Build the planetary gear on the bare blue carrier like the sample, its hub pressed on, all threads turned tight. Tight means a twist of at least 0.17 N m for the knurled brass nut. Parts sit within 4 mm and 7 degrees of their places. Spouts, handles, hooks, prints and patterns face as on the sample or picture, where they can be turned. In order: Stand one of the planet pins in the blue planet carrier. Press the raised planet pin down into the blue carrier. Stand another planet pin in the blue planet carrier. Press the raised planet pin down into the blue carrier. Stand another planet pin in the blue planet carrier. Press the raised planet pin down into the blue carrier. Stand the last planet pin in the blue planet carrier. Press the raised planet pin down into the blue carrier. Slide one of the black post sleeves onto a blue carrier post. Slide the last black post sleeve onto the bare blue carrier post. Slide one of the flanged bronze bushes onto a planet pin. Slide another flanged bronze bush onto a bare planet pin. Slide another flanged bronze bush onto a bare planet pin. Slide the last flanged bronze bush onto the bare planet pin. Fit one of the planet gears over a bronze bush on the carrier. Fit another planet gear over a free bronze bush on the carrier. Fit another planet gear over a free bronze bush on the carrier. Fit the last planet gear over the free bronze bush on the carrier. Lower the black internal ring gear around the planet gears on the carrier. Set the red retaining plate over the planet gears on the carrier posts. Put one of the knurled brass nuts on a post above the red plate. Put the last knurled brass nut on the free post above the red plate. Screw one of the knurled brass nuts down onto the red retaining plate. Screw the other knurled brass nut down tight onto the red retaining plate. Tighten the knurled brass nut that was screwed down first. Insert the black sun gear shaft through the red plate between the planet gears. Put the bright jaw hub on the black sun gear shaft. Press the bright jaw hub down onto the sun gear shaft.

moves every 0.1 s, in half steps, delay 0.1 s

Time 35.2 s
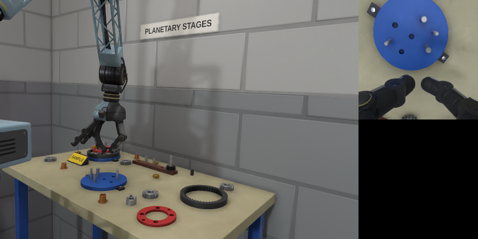C507 R437561499494600501401494513011t500482676i530621661m500516677r470615665e436399428

R568512592i500503497m500502501r500505495
R567516591i500503497r500502498
R567518588
R566522586503500500500i500503497r500503497
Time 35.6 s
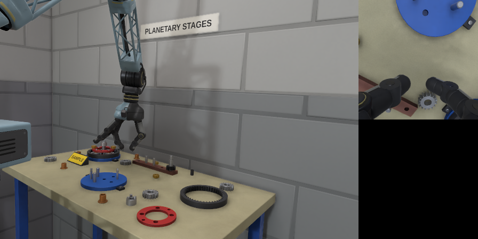C507 R453563521493600500401493513022t500476676i530618663m500522678r470621661e447415440

R562526582i500503497r500505496
R551526567
R537524553i500505496
R524518532
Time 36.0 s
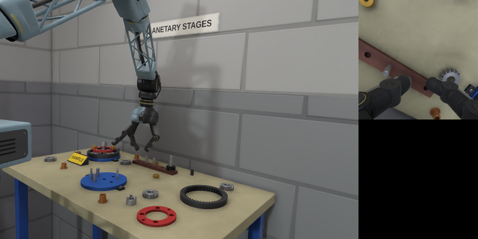C507 R465568536492600500401492513022t500476676i530616665m500522678r470623659e453428448

R513516518
R505508509i500505496
R500504503500500500500i500505496
R500500500
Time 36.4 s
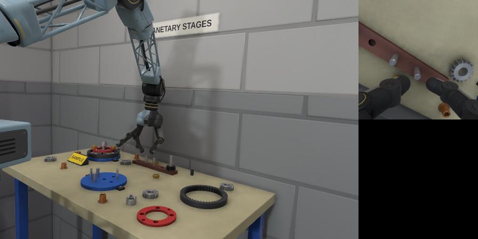C507 R467571540493600501401493512022t500476676i530622660m500522678r470623658e454431450

hold
R500502500
R500514500i500502498
R499530499501500501500
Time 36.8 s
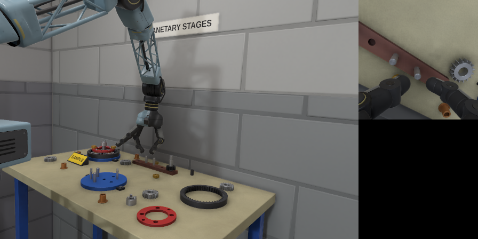C507 R467572540493600500401493513022t500476676i530623659m500522678r470624658e454431450

R499534499
R500530500t500501500i500502498m500498500r500501499
R500518500t500504500m500495500
R500510500m500495500
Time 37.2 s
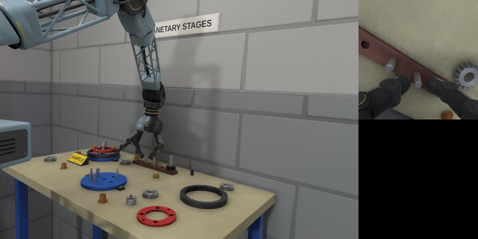C507 R467578540492600501401492513019t500477676i530622659m500520678r470623659e455435451

Rt500504500m500495500
Rt500504500m500495500
R500500500t500504500m500495500
Rt500504500m500494500
